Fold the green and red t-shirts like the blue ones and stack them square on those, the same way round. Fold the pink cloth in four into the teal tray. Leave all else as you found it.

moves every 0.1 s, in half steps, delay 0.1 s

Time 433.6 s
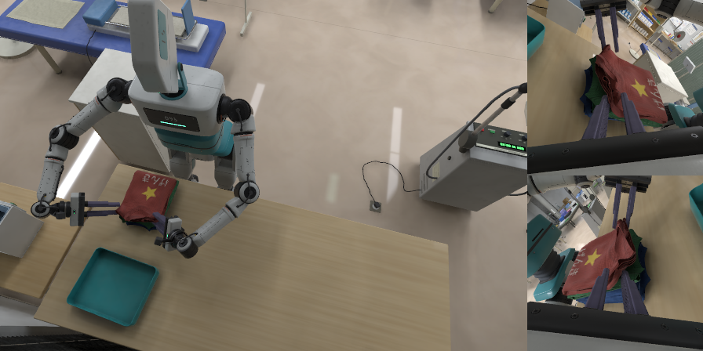C563 R353807362586546522483567427025e304761421 L393807353432546558517433572025e489770369

R481496478 L507498471
R476498478 L511496470
R473498477 L514496469
R474498479 L516498470
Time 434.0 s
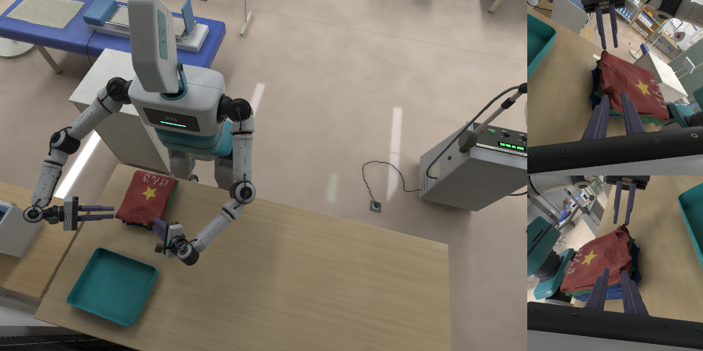C563 R348806357586546522483567427025e308760414 L395806346432546558517433572024e486767367

R474496484 L517496472
R474488490496500500500 L519488479496502500500
R474478494490500503500 L519478484489500502500
R475458499486500503500 L522458487486500503500
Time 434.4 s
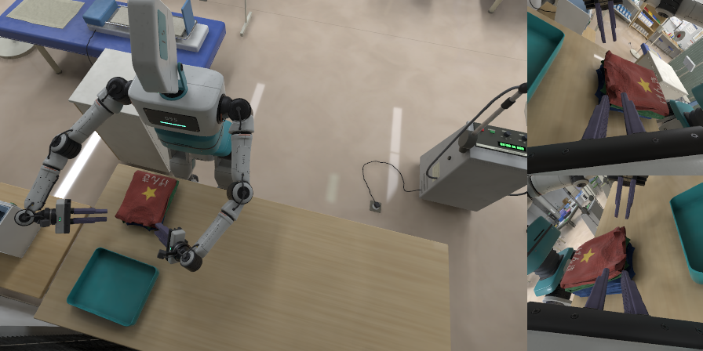C563 R342804355586547521483564425025e309757410 L399804341432547556518436575024e486764366

R477442500485500505500 L521444489486500503500
R480444501488500504500 L516444491489500502500
R487456501491500501500 L512456496491500501500
R494476500 L507476498
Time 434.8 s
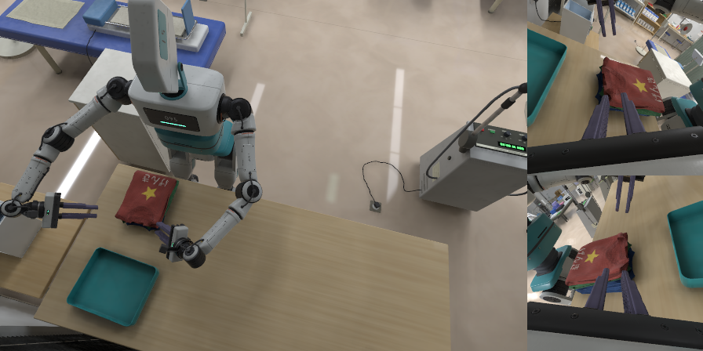C563 R338793355585551516481556420025e303752416 L403793340431551552518444581024e494760365

L503492499499500502500
R500500500500500500500
hold
hold
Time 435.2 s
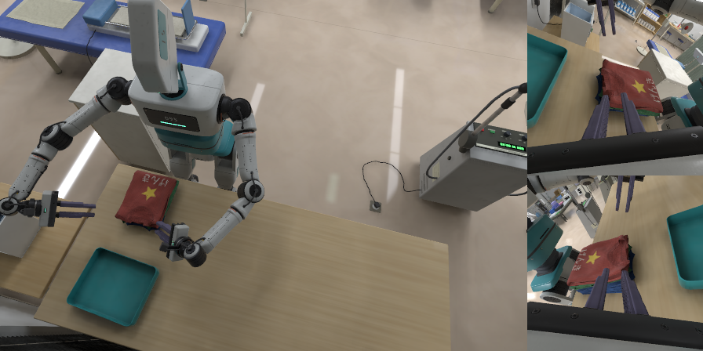C563 R338791355585551516481556419025e303752416 L404792340431551551519444581024e495760365

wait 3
R499502502
hold
R500500500
hold
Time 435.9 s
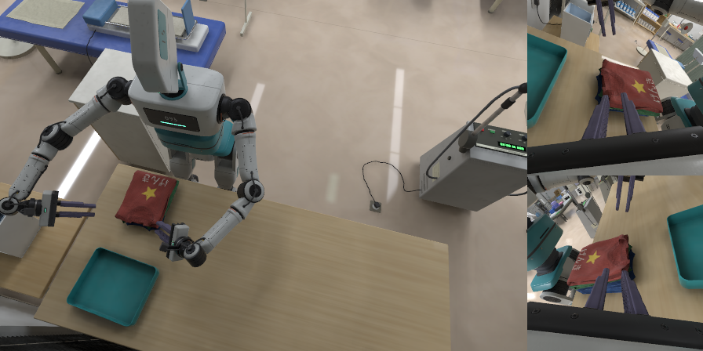C563 R338792355585551516481556419025e303752416 L404792340431551551519444581024e495760365

hold
L489502513495504496497
L475504527489506489492
L462506539484508485500
L457510546481512482486
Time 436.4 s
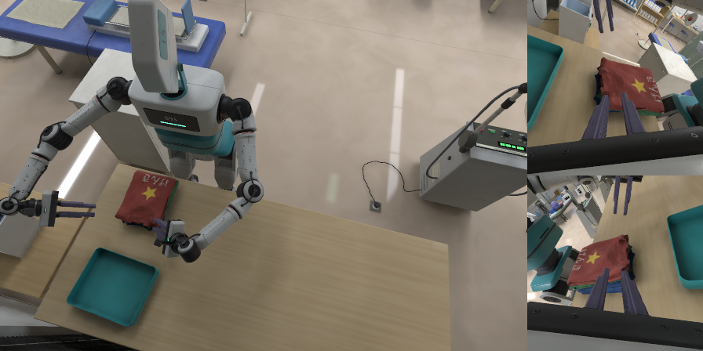C563 R338792355585551516481556419025e303752416 L399792345437559550519449584016e493759365

L458514544478514479500
L464514538478512479497
L471514530478512479500
L476516523478512479495
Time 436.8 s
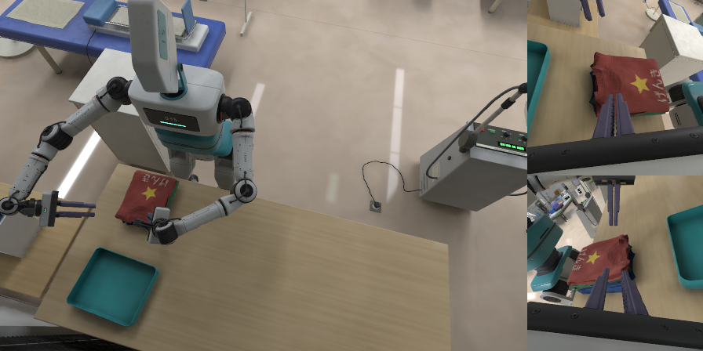C563 R338792355585551516481556419025e303752416 L391796353452576545520460589005e486754362

L483518515479512481500
L493520508481512482500
L497524501
L496530499497502497500
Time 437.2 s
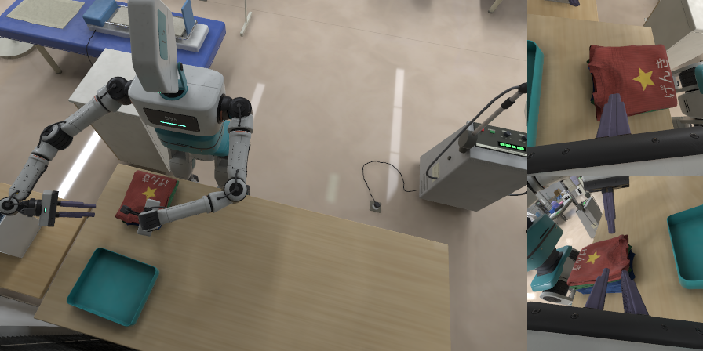C563 R338792355585551516481556419025e303752416 L388800355465586537522469592000e479751361

L498534495
L497530492
L495524490
L497518486
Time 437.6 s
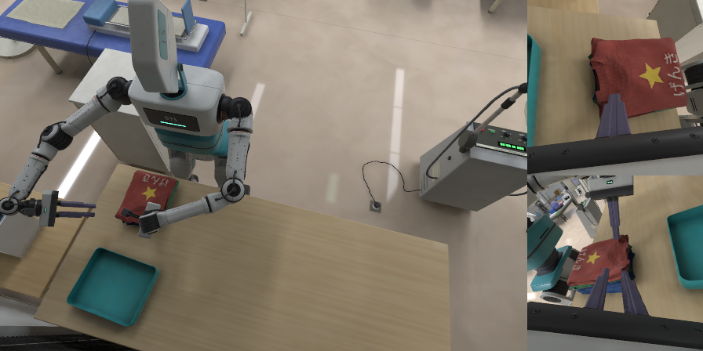C563 R338792355585551516481556419025e303752416 L387807354466586538523469592000e477753362

L496512483
L496510481
L495506479
L496504477
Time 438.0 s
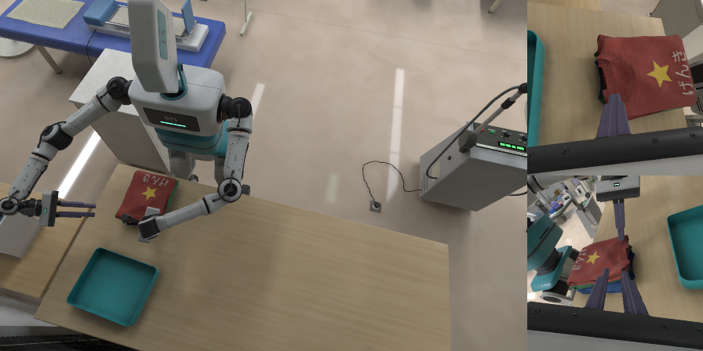C563 R338792355585551516481556419025e303752416 L386809350466586538523469592000e474753363

L495498481
L498490484
L501474485
L504462489
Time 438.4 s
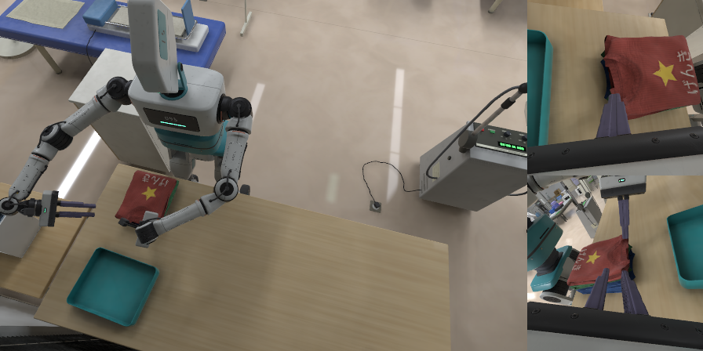C563 R338792355585551516481556419025e303752416 L386806346465586538523469592000e472751362

L505460493
L506466496
L503480497
hold
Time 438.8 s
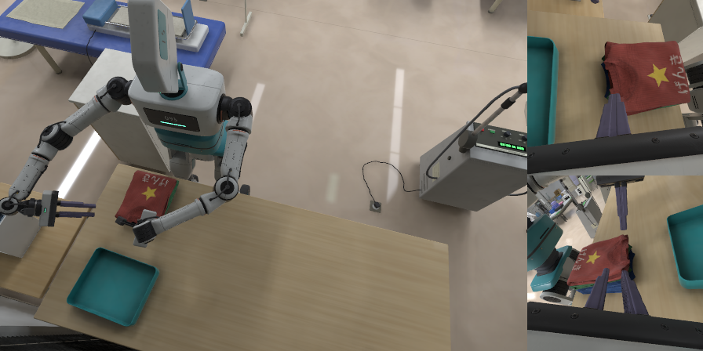C563 R338792355585551516481556419025e303752416 L387799345465586537522469592000e472747361

hold
hold
R499494502495498502500 L508492501496494499500
R500488504491498507505 L517482500493488497510
R502482507485498511500 L529470498486480497508
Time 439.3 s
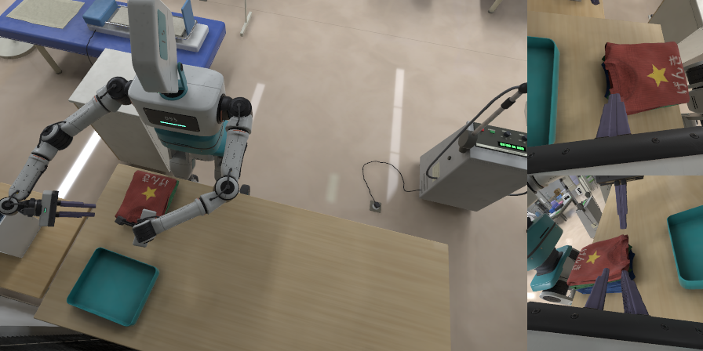C563 R338791355584553515481554418025e301751418 L388798345465587535519470594000e476747361

R503478508482498512508 L534462496484474496510
R504476506480498512500 L538458495482472495500
R504476506480496514503 L539460494483472494505
R504478506480496514500 L541466494485474494500
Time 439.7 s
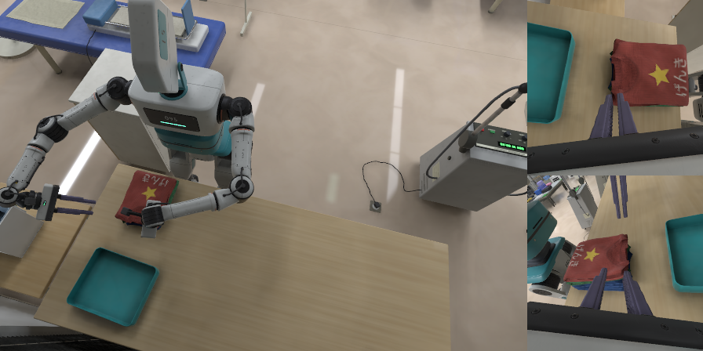C563 R338786357578562509478540411036e296748426 L396790344463591516500483598015e490742360

R505478504480498514504 L540470492484474496504
R506480502480498514500 L540476490482472495500
R506482500480496512500 L541480488485472494500
R506484500481498510500 L541488488488472498500
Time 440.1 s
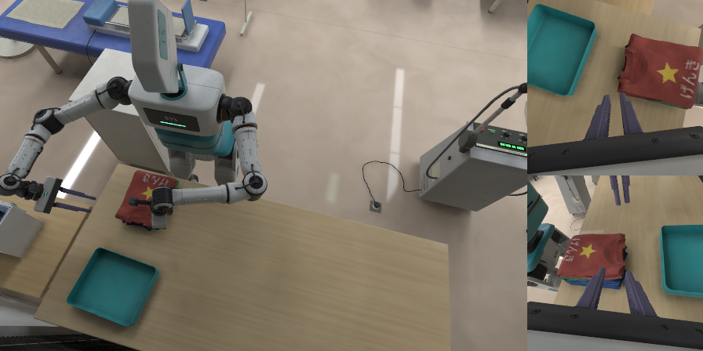C563 R340782357571571500476523406040e293746432 L404784342465594497479496598019e500737361

R506484500483500511503 L542494486491470501504
R508484501484500509500 L542496486497468503500
R509486499484500507500 L541496488498468506500
R509488499486500508500 L541496488497470507500e543496516
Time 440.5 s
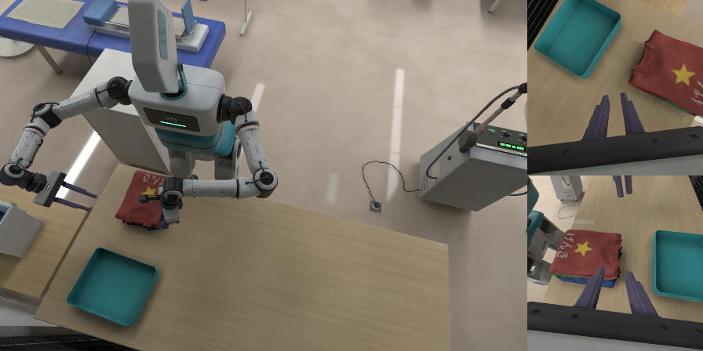C563 R341778357565575490476509403043e291744438 L414782339466593484457500590023e510737364

R511486498486500508500 L542496486497470507504e540494518
R514486497484500507500 L544496487498468506500
R516488498484500507503 L544498487498468506500
R516488498484500507500 L544498487496468505500
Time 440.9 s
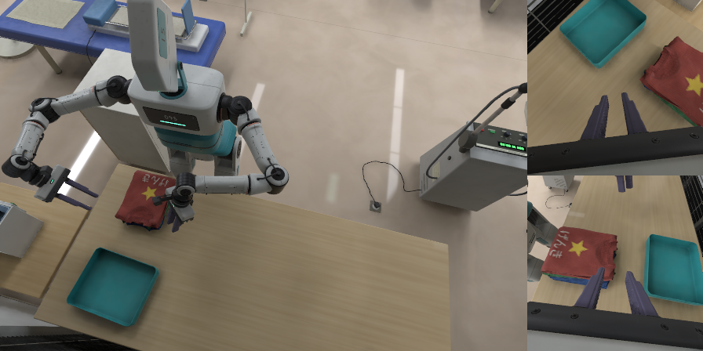C563 R344775357561577482476496403043e290741441 L423781336467590473437499577027e519736368

R516488498484500507505 L544498485495468507500
R517490496486500508500 L546498486497468507500
R519490495486500508500 L546498486498468506505
R519490495484500507500 L546498486498468506500
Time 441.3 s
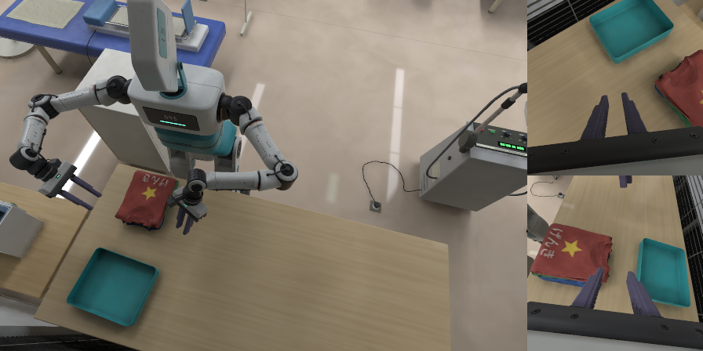C563 R348773356556578473476484404048e289740444 L433781333470588463420497560027e526737373

R519490495484500507500 L549498484498468506506
R522492493484500507500 L551498485496468505500
R522494493484500507503 L548500486495470507507
R517496494487500506500 L538500489498474506500
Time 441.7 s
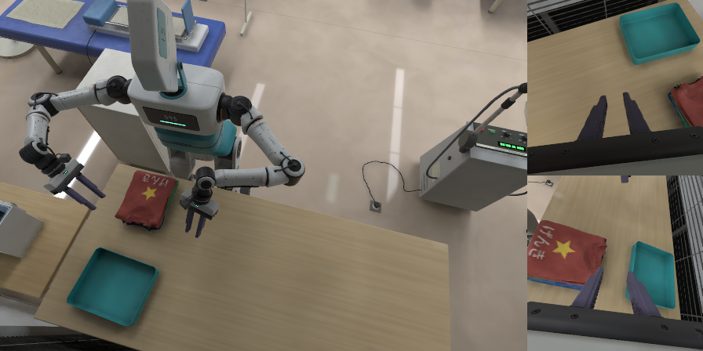C563 R352771355552578464477471407048e288739446 L444780330476585454408495539034e533737378

R512496496492500505500 L527498491499482504500
R507498498 L515498495499490502500
hold
hold
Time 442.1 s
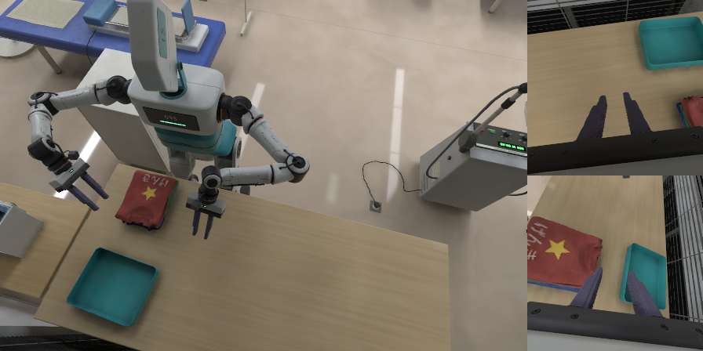C563 R354770354549577459478466409051e288739446 L449780328479584451404492528034e535737379

hold
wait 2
B499500502
B497500510
B495500522
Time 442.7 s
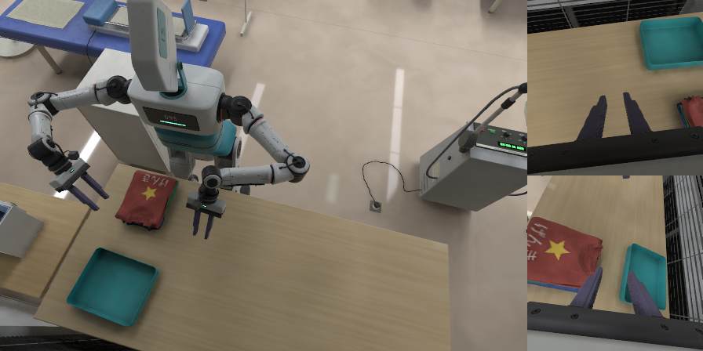C563 R355770354549577460479466408051e289739445 L449780329479584451404492527034e536737381

R503500499 L502500501 B492500534
B489500544
L502500501 B486499552
B484499560
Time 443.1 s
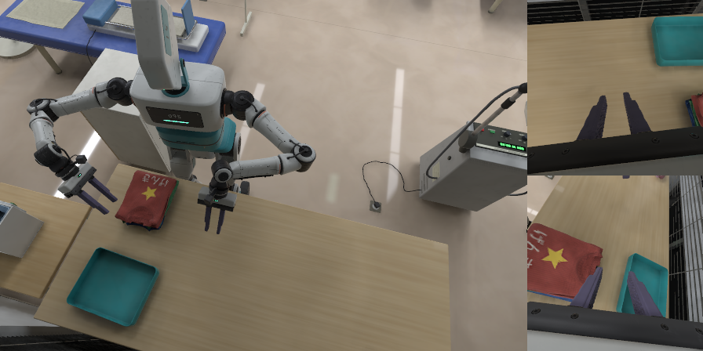C563 R368771350554577466489466407051e293740431 L465780336485584449402492516034e545737400

L501500503 B482499567
R502500501 B481499573
B481498576
B480498577
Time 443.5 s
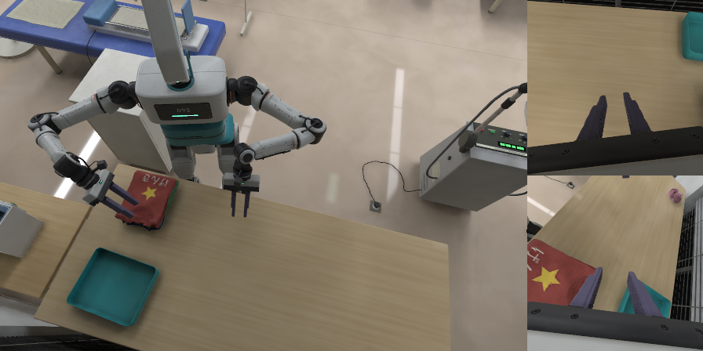C563 R393770349559577478509466406051e303740411 L491780355496584447400492496034e556737436

B480499577
R500498500 B481499576
B482499572
B483499566
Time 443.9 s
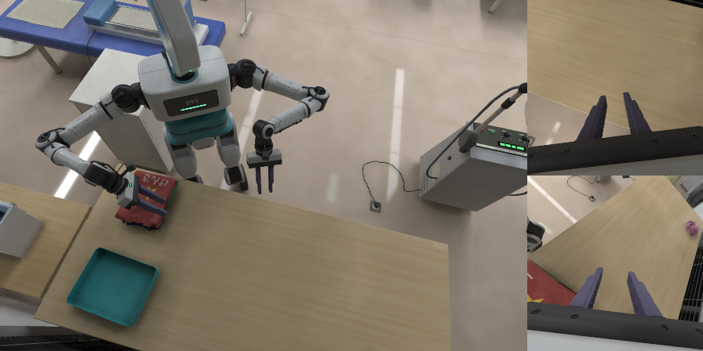C563 R421770353563577492530466411051e318740393 L514780381508584447404492473034e559737475

B485499559
B487499552
B489499543
R498500499 L499500497 B491500532
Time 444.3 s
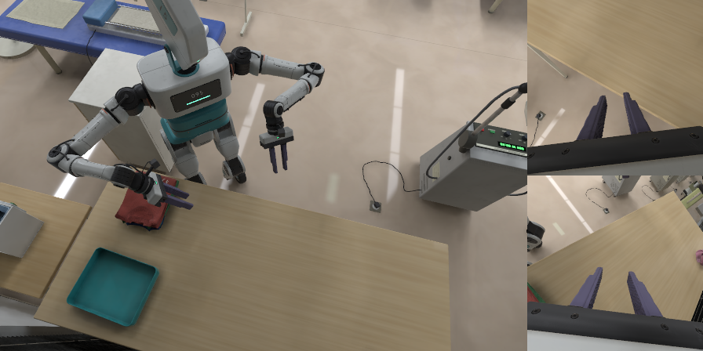C563 R440770360563577503545466418051e331740382 L527780404517584449410492456034e556737502

B495500520
B498500509
R499502497 L500500496 B500500507
L499500497 B501500515
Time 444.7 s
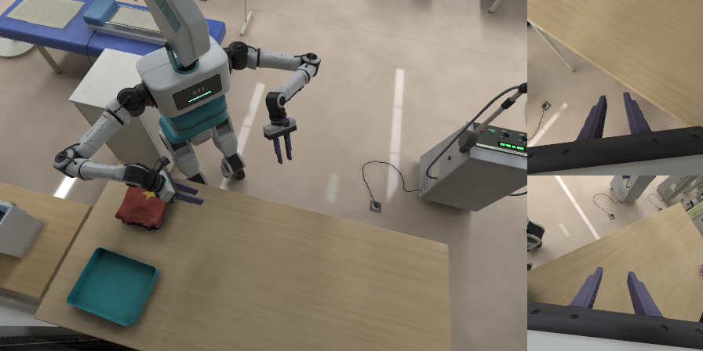C563 R445770362563577506550466420051e334739380 L530780411520584450413492452034e554738508

B503500527
L503502503 B504500540
B504500551
R502500501 B505500560
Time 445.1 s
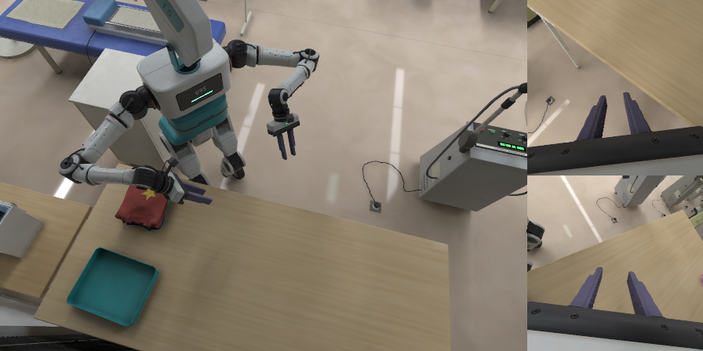C563 R458770364562577512557466425051e348739369 L537780421525584453418492443034e552738522

B506501566
R502500501 L502500501 B506501572
B506501575
B507500576
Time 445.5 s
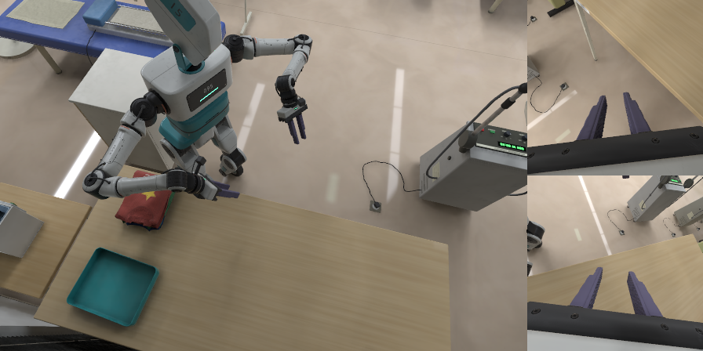C563 R485771373558577525571466439051e377740355 L551780445534584459431492428034e543738548

R500500500 B507500574
B506500571
B506501566
B505501559
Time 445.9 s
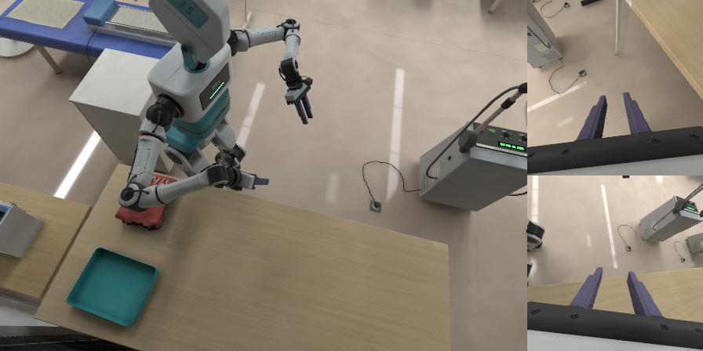C563 R510771388551577537583466456051e409740346 L559780473542584467449492414034e529738571

B504500549
R498500499501500498500 L499500497 B503500538
B503500526
R499500497 B501500514
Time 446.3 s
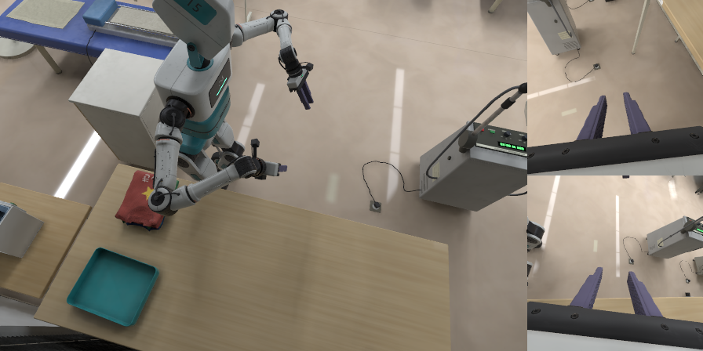C563 R524770400546577544588466468051e427740345 L561780491547584473461492408034e519738582

R499500497 L501500498 B502500504
B506500500
B514500499
B521500500
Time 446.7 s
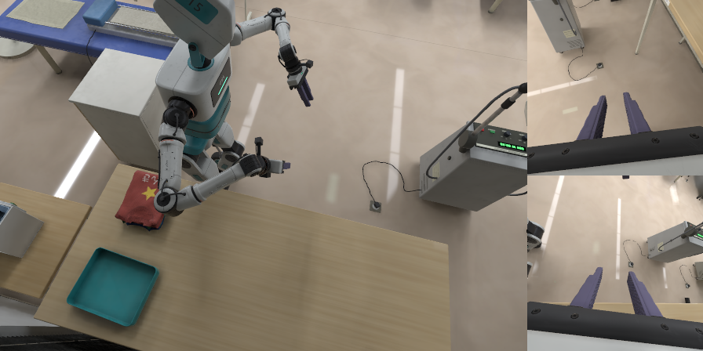C563 R527770401546577545589465469051e430739344 L562780492547584474463492408034e522738582

B528500500
B535500500
B541500500
B547500500
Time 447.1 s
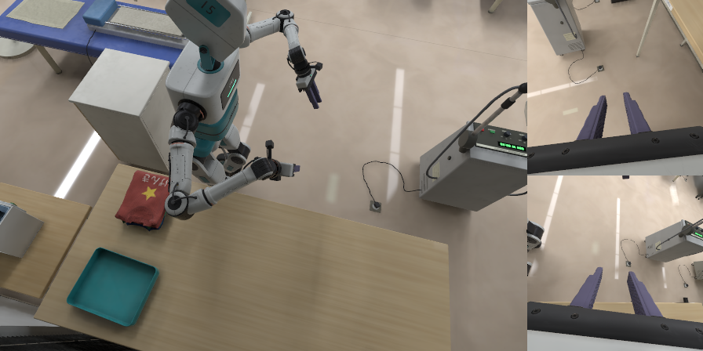C563 R540770397546577545589465469051e444739340 L575780488547584474463492408034e536738578

B552500500
B557500500
B561500499
B564500499
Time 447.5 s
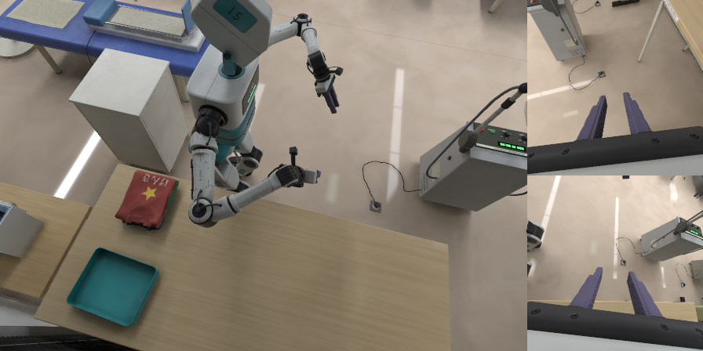C563 R562770390546577545589466469051e467739333 L597780481547584474463492408034e559738571

B567500500
B569500500
B571500500
B571500500
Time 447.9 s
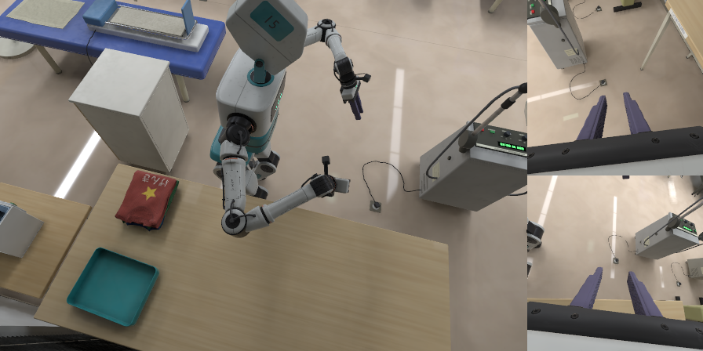C563 R591770381546577545589466469051e496739324 L626780472547584474462492408034e588738562

B571500499
B571500499
B570500500
B567500500
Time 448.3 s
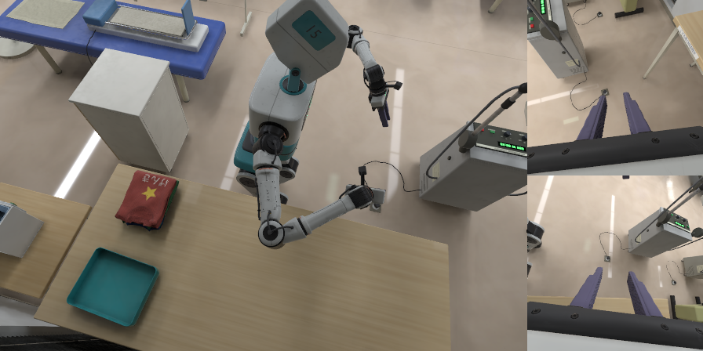C563 R621770372546577545589466469051e526739315 L656780463547584474462492408034e618738553

B564500500
B560500500
B556500500
B552500499
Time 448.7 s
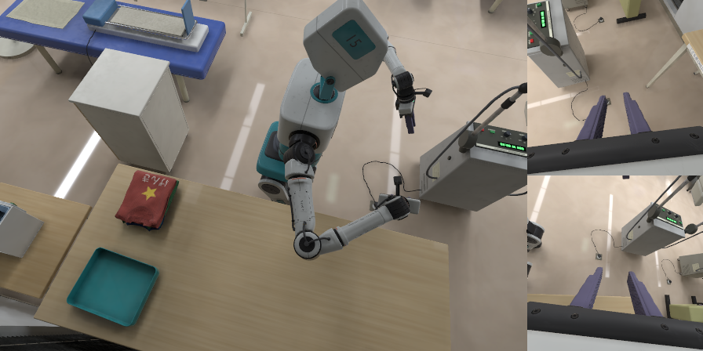C563 R647771364546577545589466469051e551739307 L683780455547585474462492408034e644738545

B546500499
B540500500
B534500500
B528500500
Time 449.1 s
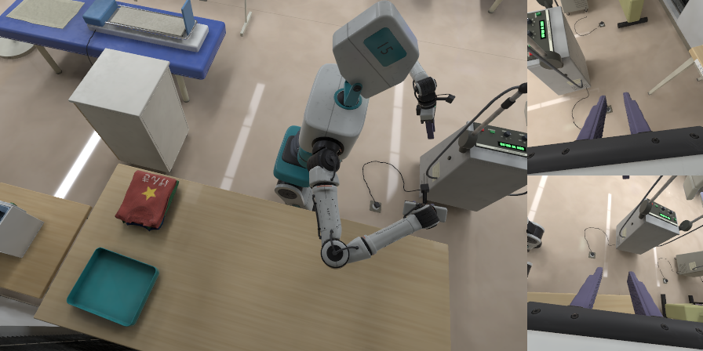C563 R666771358546577545589466469051e569739302 L701780449547585474462492408034e661738540

B521500500
B514500500
hold
B502500498
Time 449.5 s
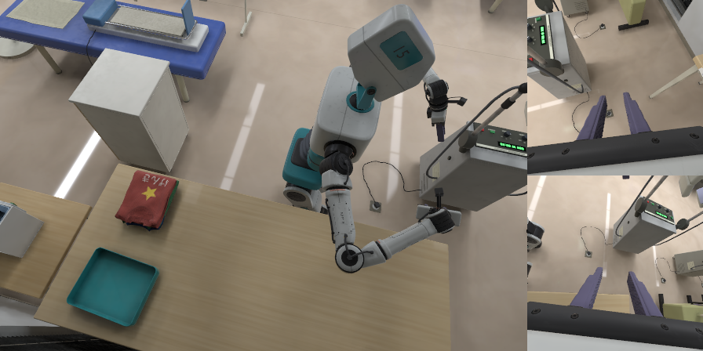C563 R674771356546577545589466469051e575739300 L709780447547585474462492408034e668738538

B501500492
B503499485
B505499477
R499500497 L501500498 B508500470
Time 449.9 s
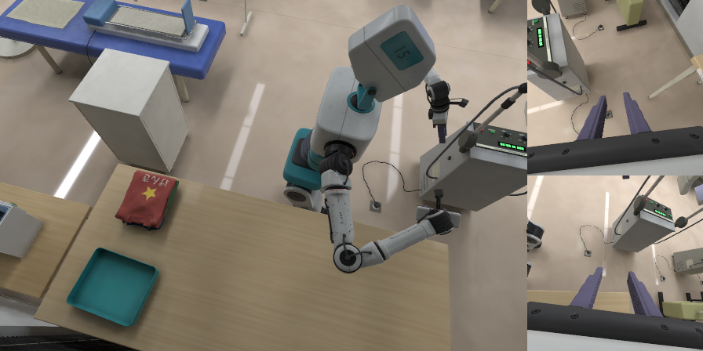C563 R671770353547577543587466466051e570739300 L710780442546584472459492409034e673738533

L501500498 B509500464
B510500458
L499500497 B511500451
R498500499500502500500 B513499445
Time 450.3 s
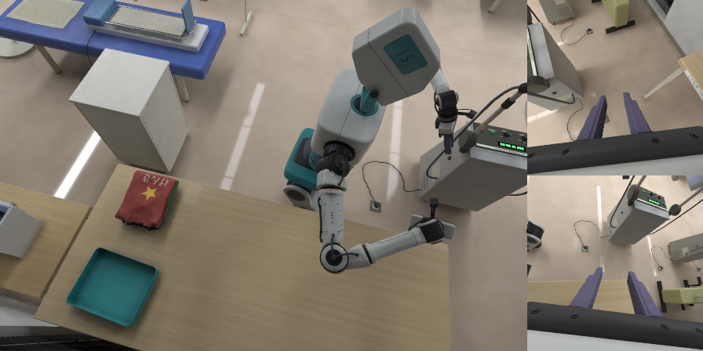C563 R664770341552577537583466456051e556739300 L713780425542584467449492414034e688738518

B514499440
B515499435
B516499431
B517499427
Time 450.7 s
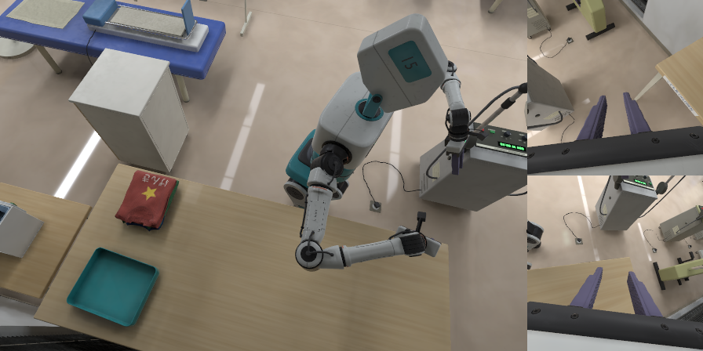C563 R650770323558577526572465440051e535739304 L714780397535584460434492426034e708738492

L501500498500502500500 B517499424
R499500497 B518499421
R498500499 B518498419
B519498417
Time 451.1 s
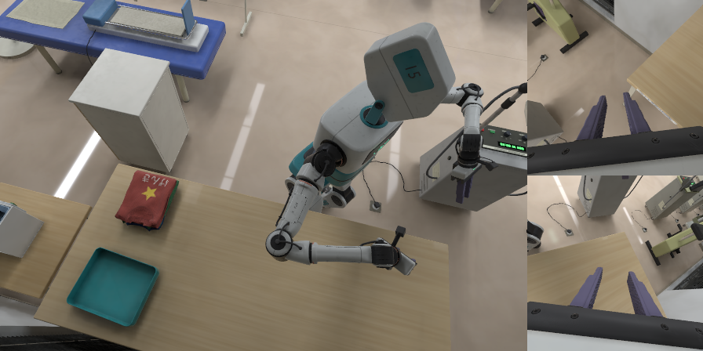C563 R628770306563577512556465425051e512739314 L708780362525585453418492444034e724738456

B519499417
B519499417
B519498417
B519498418
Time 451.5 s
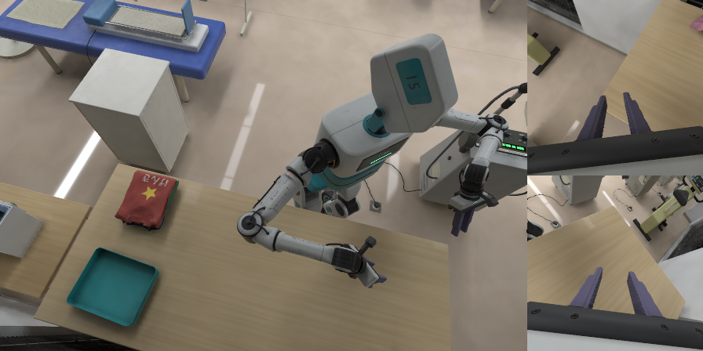C563 R600770293564577496536465413051e490739331 L692780328512585448406492466034e731738415

B518499420
B517499422
B517499425
B517499429
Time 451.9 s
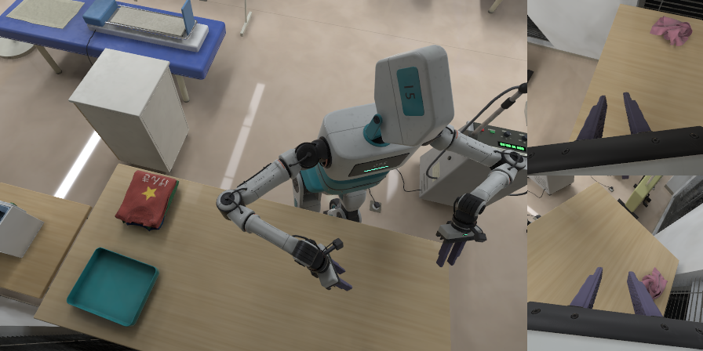C563 R572770288561577480514465407051e474739351 L669780300499585447401492490034e728738375

B516499433
B514499437
B513499442
R500500500 B512499448
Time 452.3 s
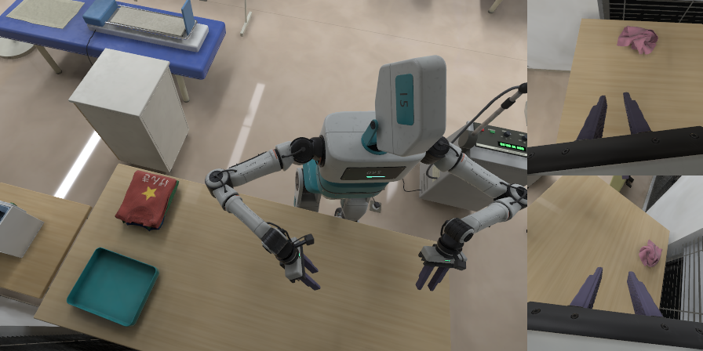C563 R548770289556577469495465406051e465739370 L645780281488585448401492510034e719738344

L502500501 B510500454
B509500460
R502500501 B508500466
B506500473
